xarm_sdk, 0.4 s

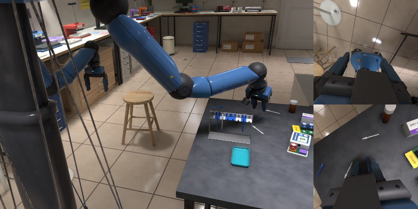R 445 -735 66, 45 -21 -87, -45 -89 -2, 34. L 523 96 82, 0 0 -100, 0 -100 0, 94. Base. Camera -682 -539 581, 88 22 -42, 23 -97 -4
right.set_servo_cartesian([445.0, -734.9, 65.9, -178.9, -29.5, -27.3])
right.set_gripper_position(303)
left.set_servo_cartesian([523.1, 95.7, 82.3, -180.0, 0.0, 0.0])
left.set_gripper_position(850)
base.move(0.0, 0.0, 0.0)

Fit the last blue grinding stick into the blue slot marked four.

right.set_servo_cartesian([449.0, -739.3, 45.7, -179.8, -29.7, -28.0])
left.set_servo_cartesian([522.7, 96.2, 82.7, -180.0, 0.0, 0.0])
base.move(-0.1, 0.0, 0.0)
